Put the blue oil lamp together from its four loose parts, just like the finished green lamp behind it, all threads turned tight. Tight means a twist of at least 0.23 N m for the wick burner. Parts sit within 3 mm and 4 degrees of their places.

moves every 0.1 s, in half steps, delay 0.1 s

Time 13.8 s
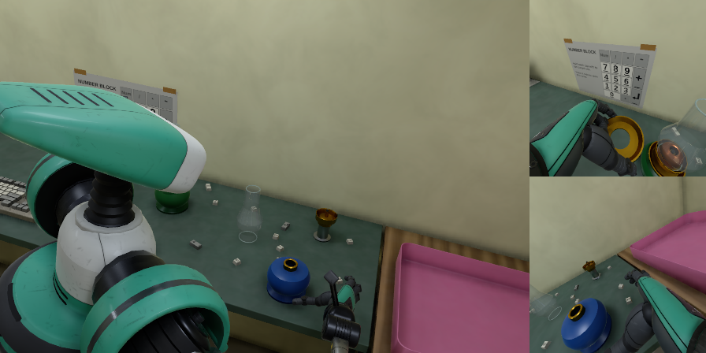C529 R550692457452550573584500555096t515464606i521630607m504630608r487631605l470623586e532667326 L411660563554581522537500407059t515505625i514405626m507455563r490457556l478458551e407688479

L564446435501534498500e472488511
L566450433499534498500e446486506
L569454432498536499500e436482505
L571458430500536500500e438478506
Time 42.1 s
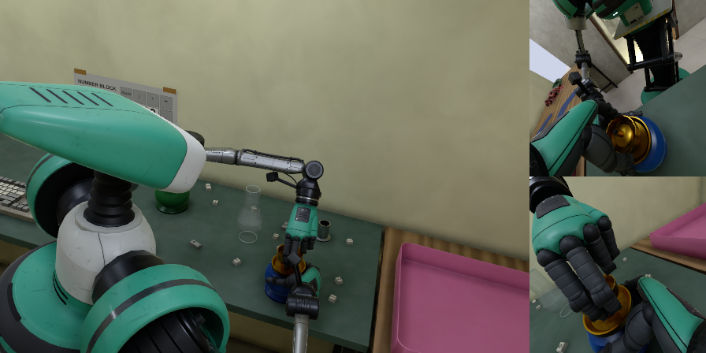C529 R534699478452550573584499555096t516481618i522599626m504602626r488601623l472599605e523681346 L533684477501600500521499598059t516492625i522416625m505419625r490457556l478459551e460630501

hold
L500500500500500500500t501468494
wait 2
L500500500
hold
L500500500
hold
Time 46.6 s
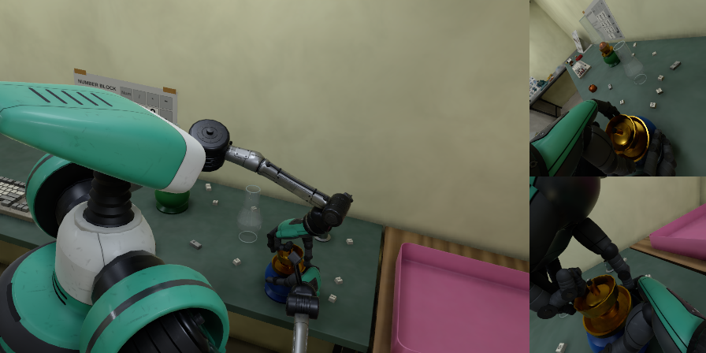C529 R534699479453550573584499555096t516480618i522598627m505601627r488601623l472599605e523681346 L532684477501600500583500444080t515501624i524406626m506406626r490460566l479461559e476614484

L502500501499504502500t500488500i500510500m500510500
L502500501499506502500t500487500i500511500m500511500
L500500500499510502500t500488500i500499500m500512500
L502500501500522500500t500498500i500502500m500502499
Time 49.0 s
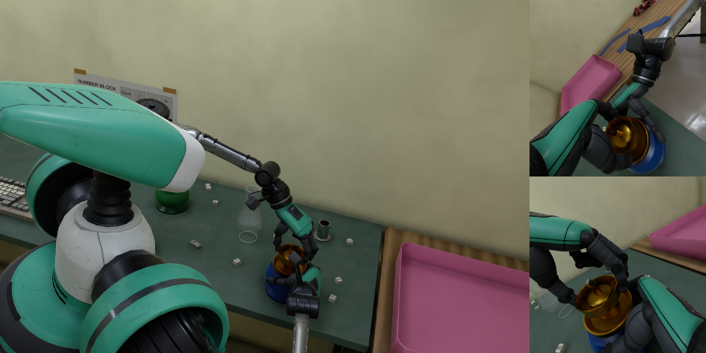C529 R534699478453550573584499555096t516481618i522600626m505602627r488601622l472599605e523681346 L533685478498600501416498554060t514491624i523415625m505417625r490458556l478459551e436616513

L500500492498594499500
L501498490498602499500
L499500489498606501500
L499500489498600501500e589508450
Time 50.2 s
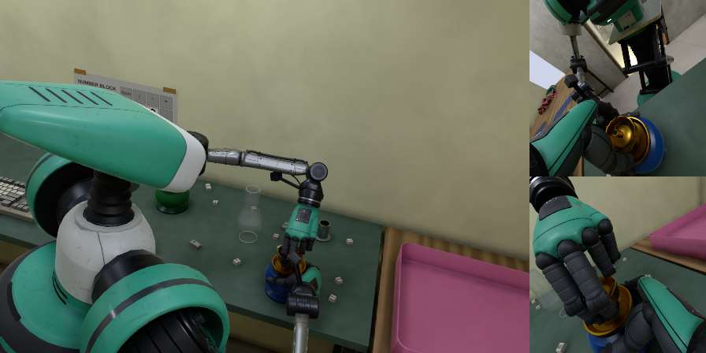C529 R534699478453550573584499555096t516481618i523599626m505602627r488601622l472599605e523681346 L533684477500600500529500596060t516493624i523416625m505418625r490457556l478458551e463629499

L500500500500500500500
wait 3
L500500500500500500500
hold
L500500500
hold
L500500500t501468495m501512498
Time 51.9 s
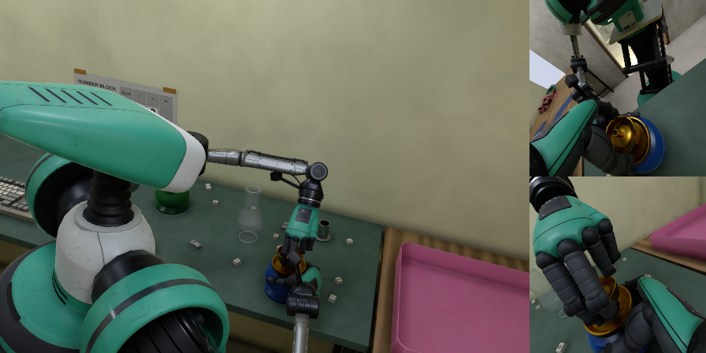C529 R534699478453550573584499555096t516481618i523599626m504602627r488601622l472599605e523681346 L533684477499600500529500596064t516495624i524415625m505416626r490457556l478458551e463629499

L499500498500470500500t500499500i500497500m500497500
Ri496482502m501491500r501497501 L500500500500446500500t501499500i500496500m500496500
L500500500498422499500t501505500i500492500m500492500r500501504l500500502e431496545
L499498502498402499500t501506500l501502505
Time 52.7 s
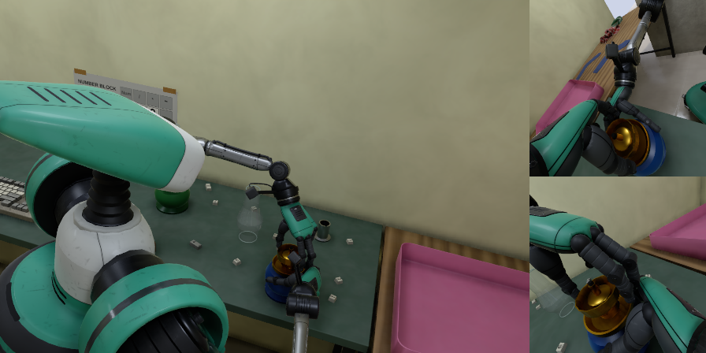C529 R534699478453550573584499555096t516481619i522598626m505602626r488602623l472599605e523681346 L533685477498600501432499573081t516502624i524405625m506406625r490460563l478460557e440626512

L502498501497420497500r500500502l500500502
L500498500498422499500
L500500500500424500500
L501500502500422500500
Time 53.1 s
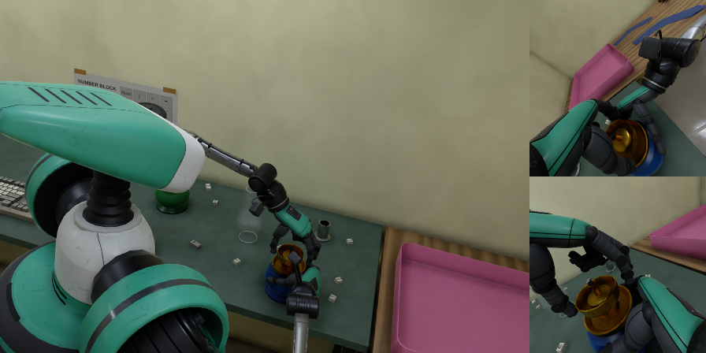C529 R534699479453550573584499555096t516481619i522598626m505602626r488602623l472599605e523681346 L533684477499600499402499521080t515501624i524405625m507406625r490460566l478461560e434619514

L501500502500414500500
L502500501500406500500
L502500501500400500500e562494478
L501500502500396500500
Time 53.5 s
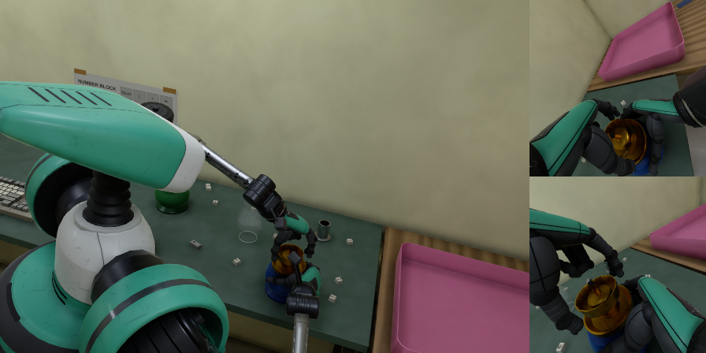C529 R534699479453550573584499555096t516481619i522598626m505602626r488602623l472599605e523681346 L533684477499600499410499457080t515501624i524405625m507406625r490460566l478461560e438618512

L501500502500394500500e582498460
L499502502499394502500
L498502501501394504500
L498504499501394504500e576514444
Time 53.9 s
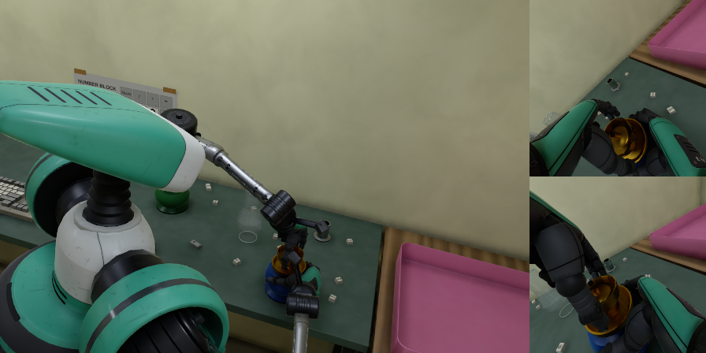C529 R534699479453550573584499555096t516481619i522598626m505602626r488602623l472599605e523681346 L533684478500600499467499406080t515501624i524405625m507406625r490460566l478461560e455618505

L498504499499396504500e571488439
L496502499499396504500e564462433
L498500499499394502500e555476436
L498498499499400502500e544494446
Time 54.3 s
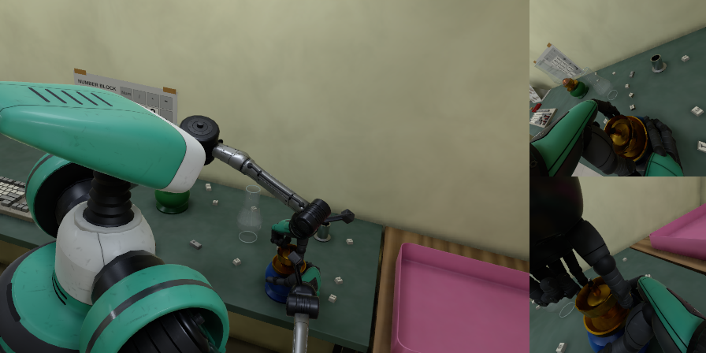C529 R534699479453550573584499555096t516481619i522598626m505602626r488602623l472599605e523681346 L533685478500600499534499406080t515501624i524405625m507406625r490460566l478461560e469616492

L496502499497414503500e533498457
L500500500499438502500e521498469
L502500501500470500500
hold
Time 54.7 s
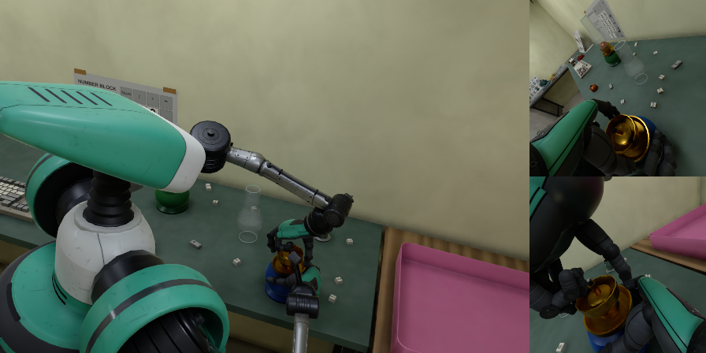C529 R534699479453550573584499555096t516481619i522598626m505602626r488602623l472599605e523681346 L533684477500600500585500447080t515501624i524405625m507406625r490460566l478461560e476615483

hold
L499500502499500502500
hold
hold
hold
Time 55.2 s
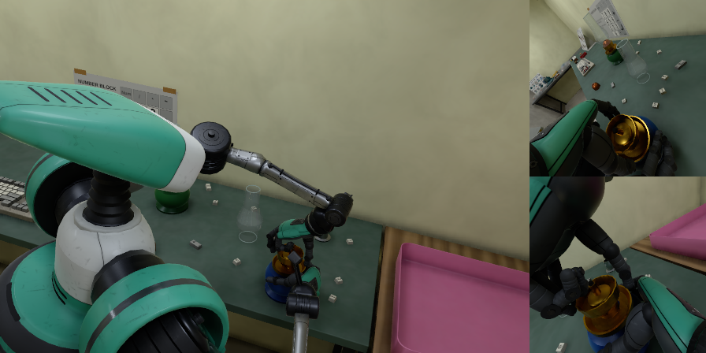C529 R534699479453550573584499555096t516481619i522598626m505602626r488602623l472599605e523681346 L532684477499600500585501448080t515501624i524405625m507406625r490460566l478461560e477615482

hold
L499502502
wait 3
L501500502500502500500t500494500i500504500m500505500
L502500501500504500500t500488500i500510500m500511500
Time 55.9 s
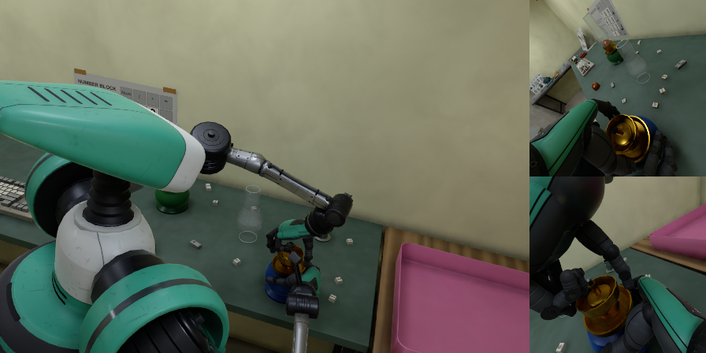C529 R534699479453550573584499555096t516481619i522598626m505602626r488602623l472599605e523681346 L532684477499600500585501448080t515501624i524405625m507406625r490460566l478461560e477615482

L500500500498508499500t500487500i500512500m500513500
L500500500498516499500t499487500i500512500m500512500
L502500501500534500500t500496500i500502500m500501500e492482506
L504500501501554498500t500484499i499506500m500505499r500500498l501500498
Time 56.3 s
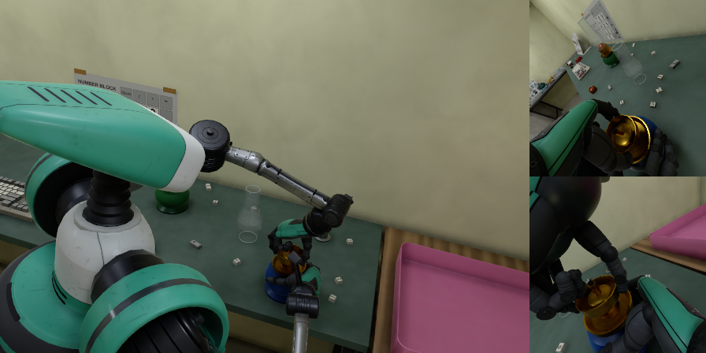C529 R534699479453550573584499555096t516481619i522598626m505602626r488602623l472599605e523681346 L532685477499600499580500440061t515491624i524414625m506416625r490460566l478461560e476615483

L504500499501578498500t502473497i499512500m500511498r500500497
L504500501500594500500t502472496i499515500m500514498r500500497l501500497e464460532
L504498501500602500500t503472495i499518499m500517497r500500497
L506498500500604500500r500500497l501500498
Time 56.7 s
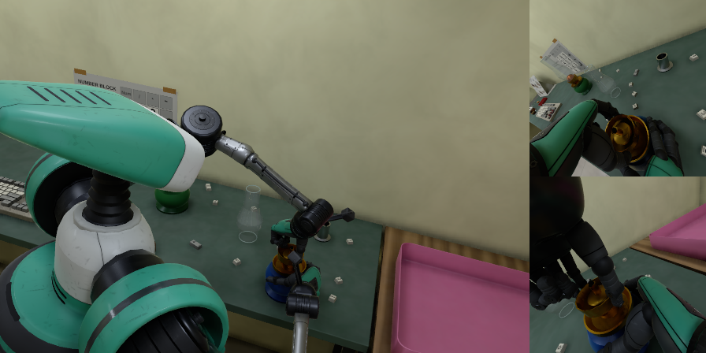C529 R534699479453550573584499555096t516482619i522599626m505603626r488602623l472599605e523681346 L532685478499600499532500405060t514488625i523412626m506414625r490460563l479461557e471608488

L506498500501604498500r500500497l500500498e445470543
L507498498501604498500r500500497l500500498
L505498495501604498500e428484549
L505498495500604500500t506472495r500499497l500499498
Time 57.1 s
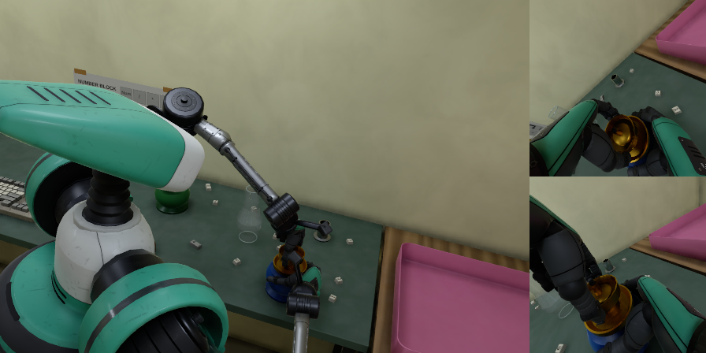C529 R534699479453550573584499554096t517482619i522599626m505603626r488602623l472599605e523681346 L532685478499600500456499410059t513488624i523413626m506414625r490460559l479461554e459602498

L505500495498604499500e423500545
L505500495499604498500
Rt496513504i498483503m501490501 L504500493499596498500t507471495r500499499l500499498
L502500492498588499500e460502516
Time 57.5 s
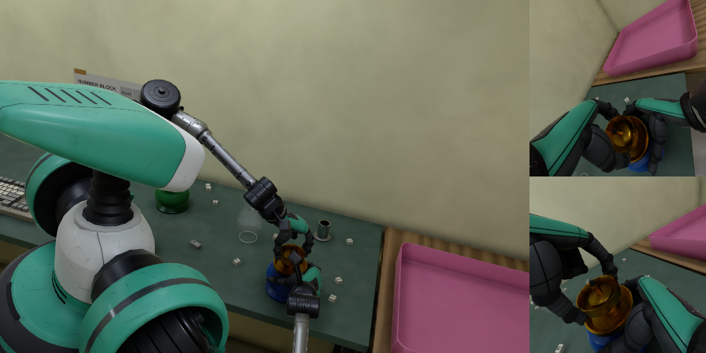C529 R534699478453550573584499554096t516482619i522599626m505603626r488602623l472599605e523681346 L533685478498600500406498465059t512489624i523414626m506415625r490459557l478459552e443602507

L504500493498580499500
L504500493499572498500t508470495m500515497r499498499
L504498493499566498500e486550521
L504498493499568498500e490580522
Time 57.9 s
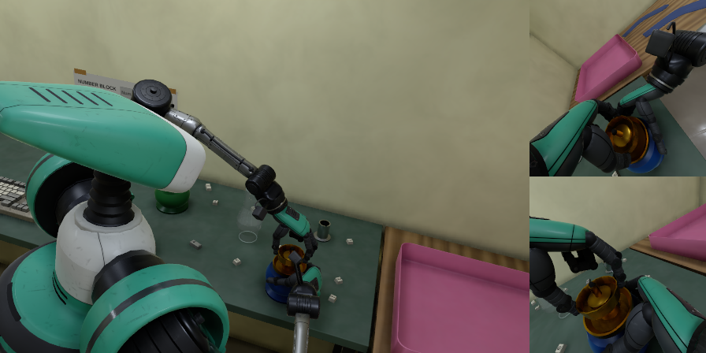C529 R535698478453550573584499555096t514479617i522598627m505601627r488601623l472599605e523681346 L533685478498600501402498521059t513490624i523415626m505416625r490457556l478459551e437603510

Rt499515505m501492500r501498500 L504500493498572499500e500598516
L502500492496578499500e513592506
L500500494496586501500t506468494i499513498m501512497
L500500492498596501500
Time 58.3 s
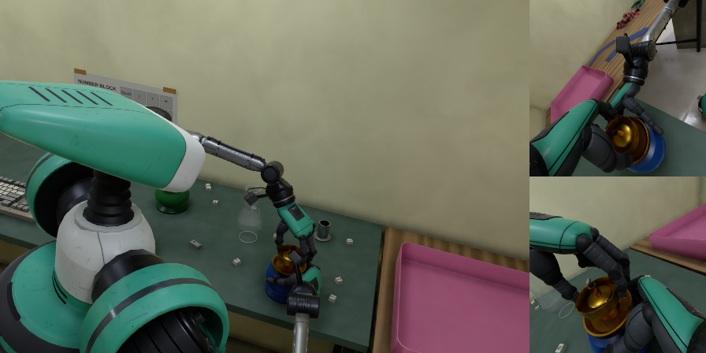C529 R534699479453550573584499555096t514479618i522598627m505601627r488601623l472599605e523681346 L533685478499600501428499570059t515491625i523416626m505417625r490457556l478459551e437621513

L499500489498602501500
L499500489498604501500
L496500491498594501500e582508452
L496500493498578501500e569498455
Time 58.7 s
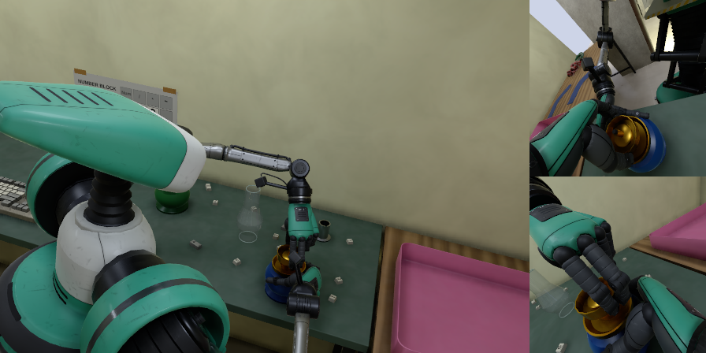C529 R534699479453550573584500555096t515479618i522598627m505601626r488601623l472599605e523681346 L533685478500600501494499600060t517492625i522416625m506418625r490457556l478459551e452629507

Rt500515505m500493501 L496500493498552501500t502468494i500512499m500510498
hold
hold
L497498495
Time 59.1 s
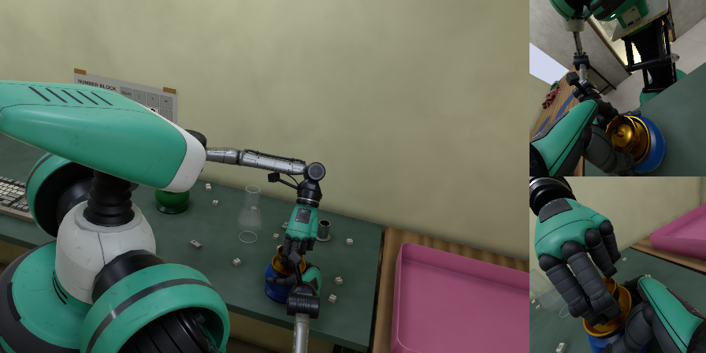C529 R534699479453550573584500555096t515479618i522598627m505601627r488601623l472599605e523681346 L533685477500600500524500597060t517492624i523416625m505418625r490457556l478459551e461629500

L500500500500500500500
hold
Lt501468494
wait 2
L500500500500500500500
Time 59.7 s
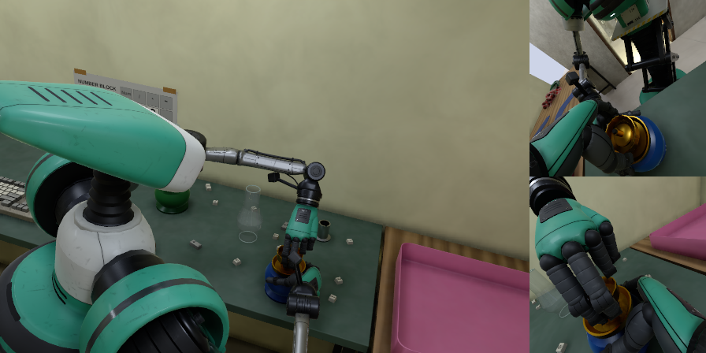C529 R534699478453550573584499555096t516480618i522598627m505601627r488601623l472599605e523681346 L533685478501600500524500597059t516491624i523415625m505417625r490457556l478459551e461629500

hold
L500500500
hold
Lt500481498i500509500m501507499
L497500495499500502500t500497500i500501500m500501500
L496498493497500503500t500501500i500499500m500499500
L497498495497498503500t501500500i500498500m500498500
L499500498499486502500t501499500i500497500m500497500
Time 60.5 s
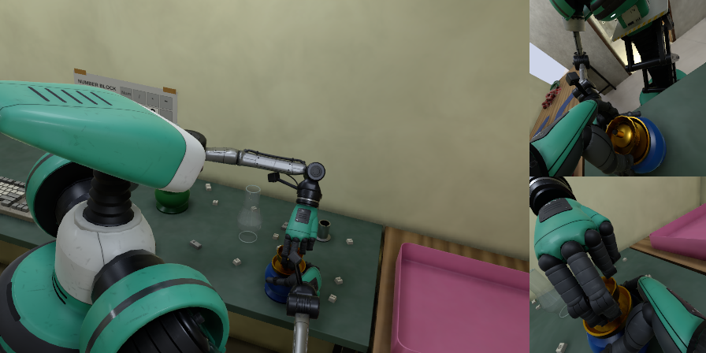C529 R534699479453550573584499555096t515480618i522598627m505601627r488601623l472599605e523681346 L533685477500600500524500597063t515495624i523415625m506417625r490457556l478459551e461629500

L501500498500462500500t501499500i500497500m500497500
L499500502500438500500t501504500i500493500m500493500r500502502l500501501
L501498502501414498500t501506500i500491500m500491500r500501504l500501503e423490547
L501498502501400498500i500495500r501503504l501503504
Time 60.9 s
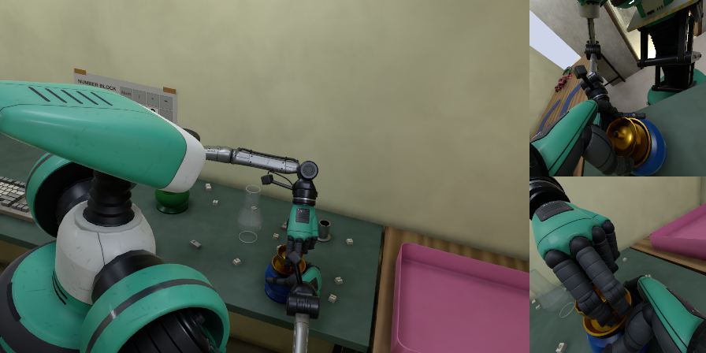C529 R534699479453550573584499555096t516480618i522598627m505601627r489601623l472599605e523681346 L533685477499600500498500600072t515498624i523410625m506412625r490458556l478459551e455629505

L501498502499394498500t500502500i500499500r500501506l501501505e417476539
L501498502497398497500t500499500i500501500m501499500r500500504
L502496501497410497500r500500504l501500503e448454517
L502498501499422498500r500500502l500500502
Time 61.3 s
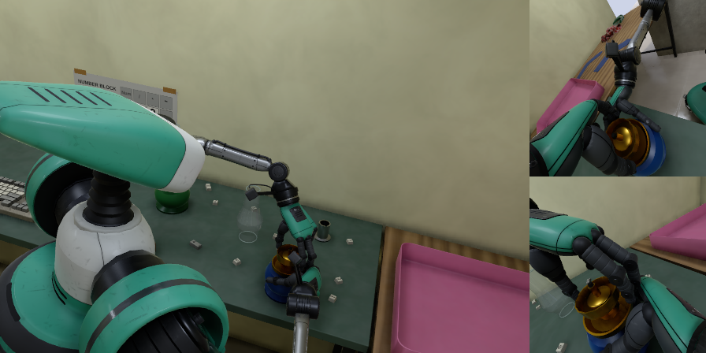C529 R534699479453550573584499555096t516480618i522598627m505601627r489601623l472599605e523681346 L533685477498600500437499578082t515503624i523405625m506406625r490460562l478461556e438624513

L502498501499426498500t499499500r500500502l500500502
L499500502498426499500
L499500502500428500500r500500501e498490499
L500500500500422500500
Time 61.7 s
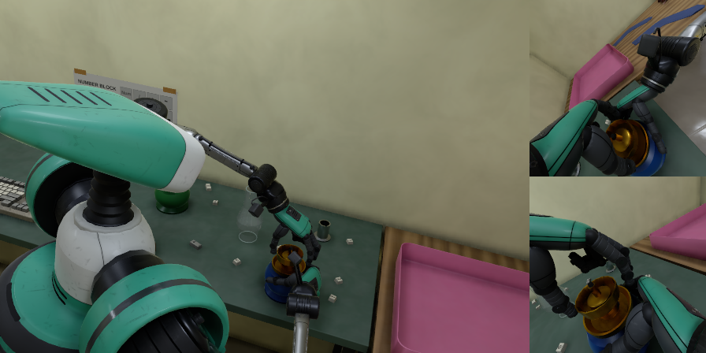C529 R534699479453550573584499555096t516480618i522598627m505601627r489601623l472599605e523681346 L533685477499600499402499522081t515501624i523406625m507405625r490459565l478461559e434615513

L502498501498412499500
L504500501500404500500e550498485
L503500503500398500500
L501500502500394500500e578496466
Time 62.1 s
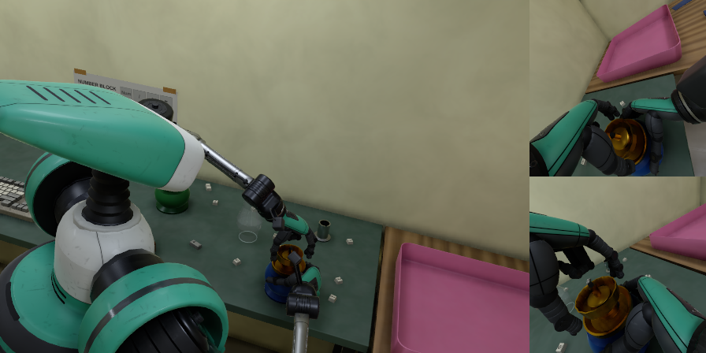C529 R534699479453550573584499555096t516480618i522598627m505601627r489601623l472599605e523681346 L533685477499600499405499468080t515501624i523406625m507405625r490460566l478461559e440616511

L499500502499394502500
L499502502499394502500e587506447
L498502499499394504500
L498502499499394504500e571514445
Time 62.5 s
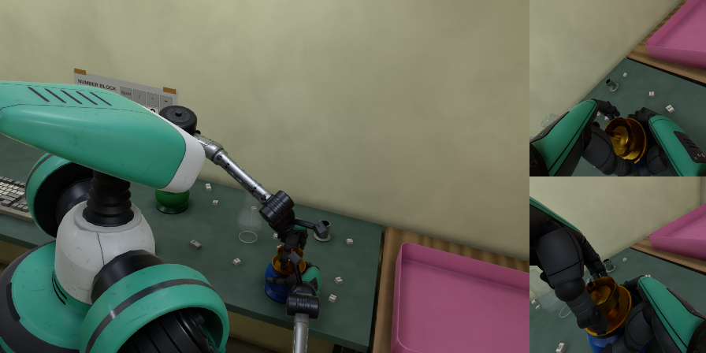C529 R534699479453550573584499555096t516480618i522598627m505601627r489601623l472599605e523681346 L533685478501600499464499407080t515501624i523406625m507405625r490460566l478461559e456616503

L496504499499394504500e567490438
L496502499499394504500e559478436
L498498499499394504500e551498442
L498500499499402504500e541502449
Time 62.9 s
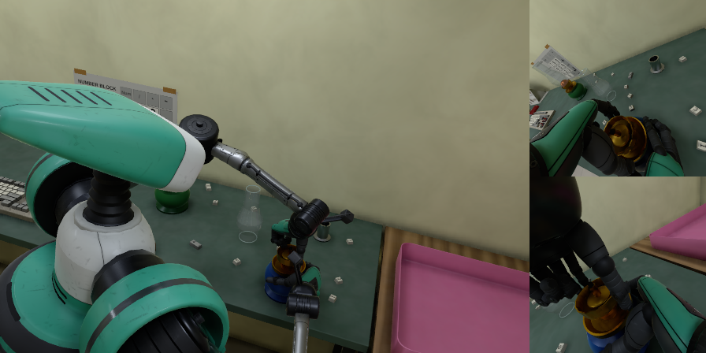C529 R534699479453550573584499555096t516480618i522598627m505601627r489601623l472599605e523681346 L533685478500600499541499409080t515501624i523406625m507405625r490460566l478461559e470615491

L499502498499416502500e530500459
L500500500500440500500
L500500500498472501500
hold
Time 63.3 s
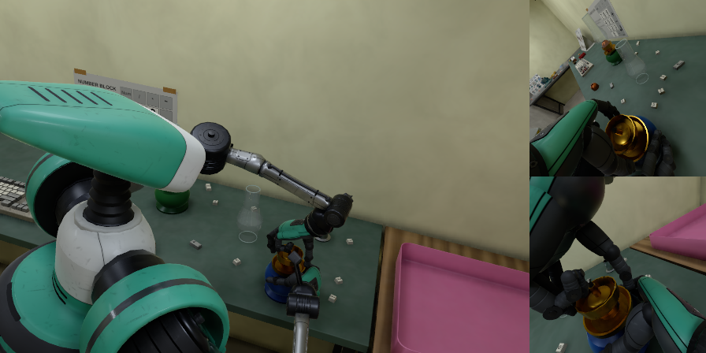C529 R534699479453550573584499555096t516480618i522598627m505601627r489601623l472599605e523681346 L533685477500600500587500450080t515501624i523406625m507405625r490460566l478461559e477616483

L499500502500500500500
L499502502
hold
Lt500493500i500506500m500505500
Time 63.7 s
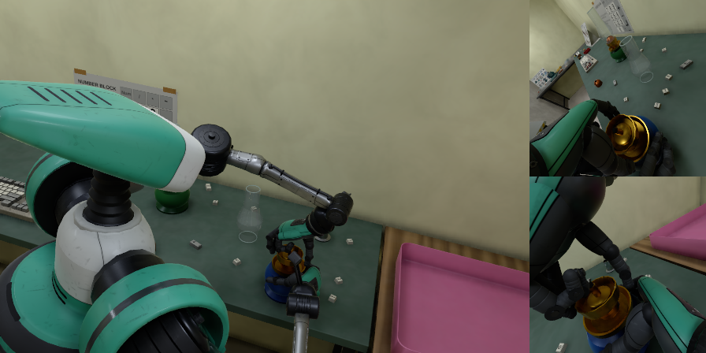C529 R534699479453550573584499555096t516480618i522598627m505601627r489601623l472599605e523681346 L532685477499600500588501453080t515501624i523406625m507405625r490460566l478461559e477617482

L500500500500504500500t500487500i500512500m500511500
L500500500500506500500t500486500i500513500m500512500
L501500502500510500500t500487500i500501500m500512500
L502500501498522499500t500496500i500503500m500501500
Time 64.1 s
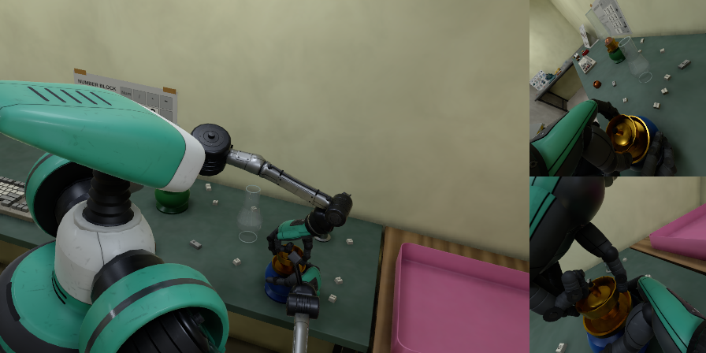C529 R534699479453550573584499555096t516480618i522598627m505601627r489601623l472599605e523681346 L532685477499600500587501450062t515491624i524413625m507415625r490460566l478461559e477617483

L504500501500542500500t501485499i500509500m500506499r500500498l501500498e492480508
L504500501500564500500t502475497i499515500m500512498r500500497
L504498501500584500500t502472495i499517499m500515497r500500497l501500497
L504498501501596498500t503472495i499519499m500517497r500500497e466460532
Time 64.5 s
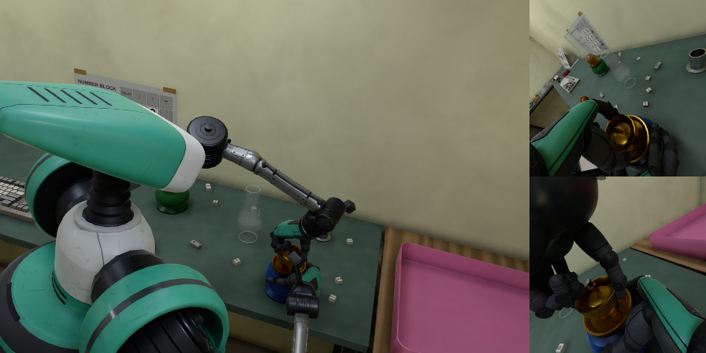C529 R534699479453550573584499555096t516480618i522598627m505601627r489601623l472599605e523681346 L532685477499600499569500427060t514488624i524412625m506414625r490460564l479461558e475613485

L506498502501600498500r500500497l501500498
L506498500500602500500r500500497l500500498e451466540
L506498500500602500500t505472495m500516497r500500497l500500498
L507498498501602498500e437478547
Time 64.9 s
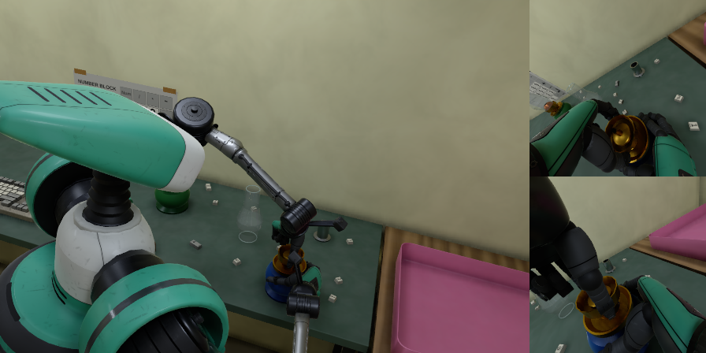C529 R534699479453550573584499554096t516480618i522598627m505602627r489601623l472599605e523681346 L532685478499600500503500400059t512488624i523413625m506414625r490460561l479461555e466605493

L507498498499602498500t506471495r500499497l500499498
L507498496498602499500e427492546
L505500495501602498500
L506498493501602498500t508470494r499499499l500499499e430502537
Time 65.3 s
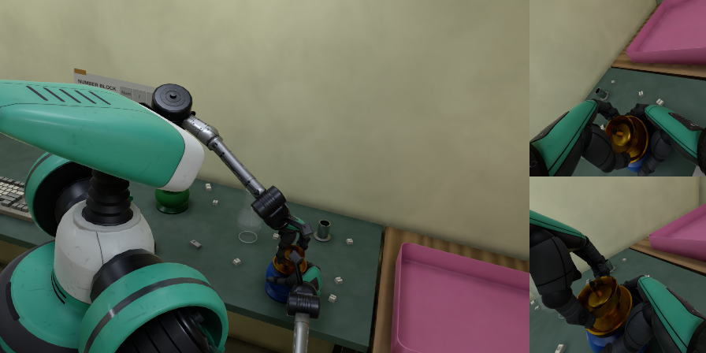C529 R535698479453550573584499554096t516480618i522599627m505602627r489601623l472599605e523681346 L532685478498600499434498425059t512489624i523414625m506415625r490459557l479460552e451602503

L506498493499600498500e441504527
L504500493499594498500e458504517
Rt500514504m500492500r500497501 L504500493499582498500i499516498m500514497r500498499l500499499
L504498493499572498500
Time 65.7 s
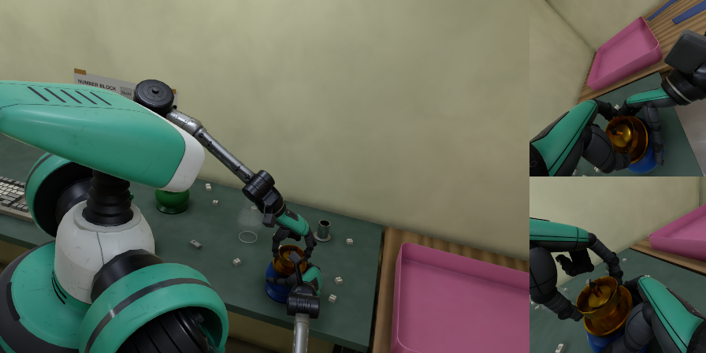C529 R534698478453550573584499555096t516480618i522598627m505602627r489601623l472599605e523681346 L533685478498600500401498488059t512490624i523415626m506416625r490458557l478459551e439603509

L504498493499566498500e487540517
L504498493499566498500e493562517
L502498492498562499500t509468495i499514499m501512498
L502498492496552499500
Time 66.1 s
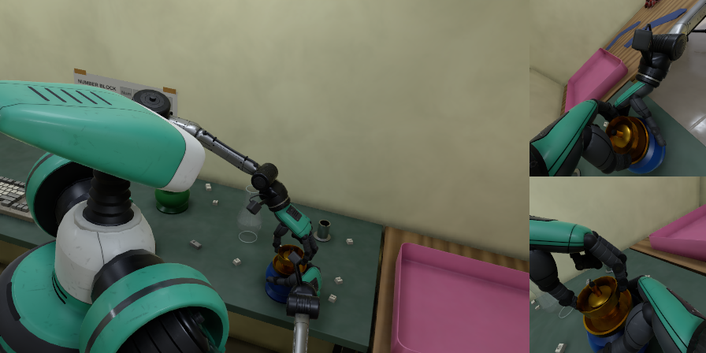C529 R534699478453550573584499555096t517481619i522599626m505602627r488602623l472599605e523681346 L533685478499600501410498543059t513491624i523416625m505417625r490457556l478458551e436610512

L503498490496542499500
L501498490498538499500
L499498489498538499500t503467494m501510498
L499498489498538499500
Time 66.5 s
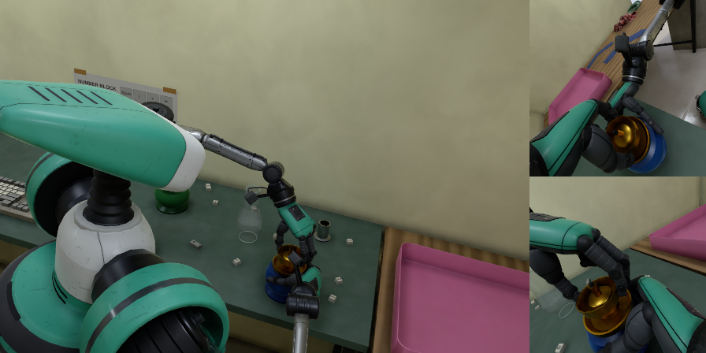C529 R534699478453550573584499555096t517481619i522599626m505602627r488602623l472599605e523681346 L533685478499600501425499566059t518492624i522416625m505418625r490457556l478458551e438618512

Rt497513504r500498500 L499498489498538501500t500467494i501514499
L497498489498538501500
L497498489498540501500e528510489
Rr501497501 L497498489498540501500t498468494e530506488
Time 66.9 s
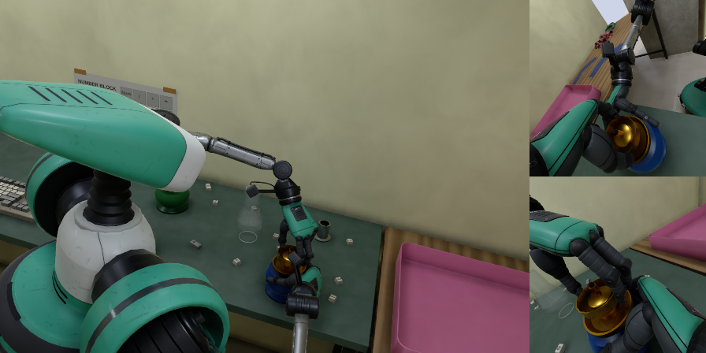C529 R534699478453550573584499554096t516480618i522598627m505602626r488601623l472599605e523681346 L533685478500600501448499585059t518492624i522416625m505418625r490457556l478458551e442622511

L496498491498536501500e530508488
L496498491498528501500t495467494
L496498491498522501500
R500500500500500500500 L499500502500494500500t491467494m502509498
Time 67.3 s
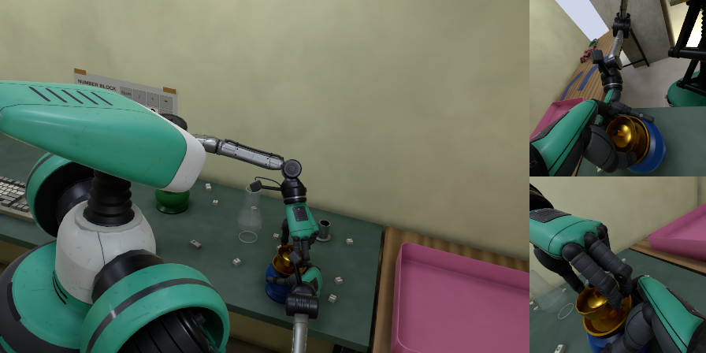C529 R535699478454550573584499554096t516480618i522598627m504601626r488601623l472599605e522682346 L533685478499600500465500594060t521492624i522416625m504418625r490457556l478458551e447623509

L501500502
Lt491467494m502511498
hold
hold
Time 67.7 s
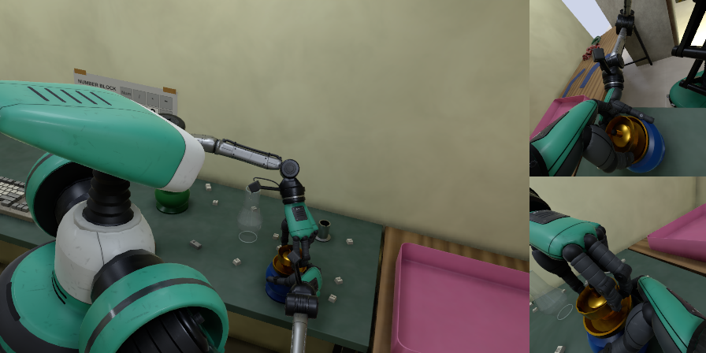C529 R535698478455550574585499553096t516480618i521598627m504601626r488601623l472599605e522682346 L533685478499600500462500592060t518491624i524415625m505416625r490457556l478458551e446623509

Rt498508503i499490502m501495501r501499500 Lt495481498i499509500m501508499
Rt499501500i500498500m500499500r500499500 Lt499497500i500501500m500501500
Rt500499500i500501500m500501500r500501500l500501499 Lt500501500i500499500m500499500
Rt500498499m500502500r500502500l500502499 Lt500501500i500498500m500498500
Rt500498499i500501500m500503500r500503500l500503498 Lt499501500i500498500m500498500
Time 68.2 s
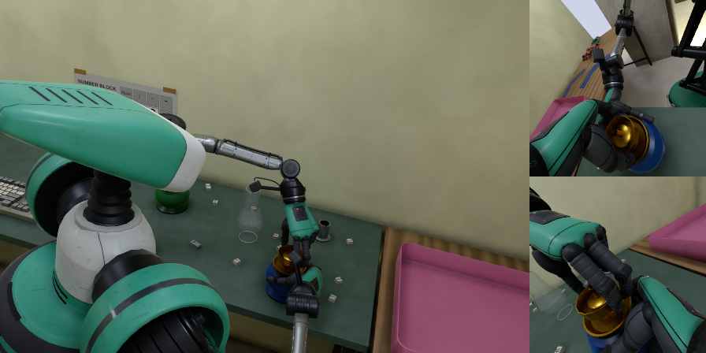C529 R535698478454550574585499553096t517478617i522600626m504602626r488602623l472600605e522682346 L533685478499600500462500593063t518493624i524414626m505415625r490457556l478458551e446623509

Rt500499499i500502499m500503499r500503499l500503498 Lt499501500i500498500m500497500
Rt499494495i500513494m500511494r500511494l500509494 Lt499507500i500493500m500493500r500502502l500501502
Rt498490492i499520488m500511493r500516490l500514490 Lt498512499i499489500m501489500r500501503l500501503
Rt498489490i499516490m500515491r500513492l499513491 Lt498509500i499492500m501492500r500502507l501502506
